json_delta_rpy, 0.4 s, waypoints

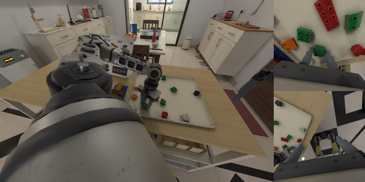R 402 27 263, 0 0 -100, 0 -100 0, 110. L 273 332 26, -20 -5 -98, 24 -97 0, 41. Base. Head 62 44. Camera 79 72 450, 34 63 -70, 88 -47 0

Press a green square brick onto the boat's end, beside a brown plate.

{"right": {"position": {"x": 0.0, "y": 0.1, "z": 0.3}}, "left": {"position": {"x": 0.2, "y": 0.1, "z": -0.4}, "rotation": {"roll": 0.0, "pitch": -0.1, "yaw": 0.0}, "grip": 0.01}, "head": {"pan": -0.1, "tilt": 0.0}}
